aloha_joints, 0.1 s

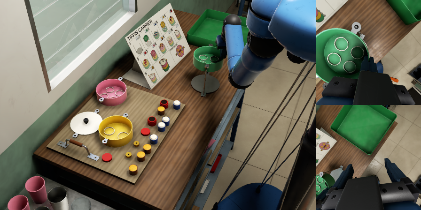R joints 20 18 115 0 -108 0, 548 -386 1149, 40 -15 -91, -34 -94 0, 94. L joints -39 27 80 -2 -93 7, 529 -133 1032, 22 -13 -97, -51 -86 0, 4. Torso joints 832. Base. Camera -475 1077 2122, 57 -46 -68, -62 -78 0
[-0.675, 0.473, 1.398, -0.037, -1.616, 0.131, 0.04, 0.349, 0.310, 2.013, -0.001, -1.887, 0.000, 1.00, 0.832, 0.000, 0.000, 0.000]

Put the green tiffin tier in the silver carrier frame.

[-0.677, 0.471, 1.379, -0.042, -1.595, 0.132, 0.00, 0.349, 0.310, 2.013, -0.001, -1.886, 0.000, 1.00, 0.832, 0.000, 0.000, 0.000]
